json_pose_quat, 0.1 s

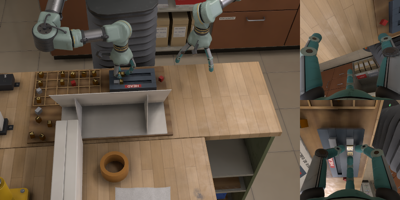R 392 -49 899, 0 0 -100, -81 59 0, 29, tips 0 -23 147, 20 12 147, -19 11 146. L 443 261 990, 0 0 -100, 0 -100 0, 142, tips 0 82 147, 71 -41 147, -71 -41 147. Base. Camera 1572 -190 2214, -60 14 -78, 19 98 2
{"right": {"position": [0.392, -0.049, 0.899], "rotation": [0.002, 0.453, -0.892, 0.000], "gripper": 0.029, "thumb": [0.000, -0.023, 0.147], "index": [0.020, 0.012, 0.147], "middle": [-0.019, 0.011, 0.146]}, "left": {"position": [0.443, 0.261, 0.990], "rotation": [0.000, -1.000, 0.000, 0.001], "gripper": 0.142, "thumb": [0.000, 0.082, 0.147], "index": [0.071, -0.041, 0.147], "middle": [-0.071, -0.041, 0.147]}, "base": [0.000, 0.000, 0.000]}

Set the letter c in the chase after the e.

{"right": {"position": [0.399, -0.052, 0.916], "rotation": [-0.003, 0.460, -0.888, 0.003], "middle": [-0.020, 0.011, 0.146]}}
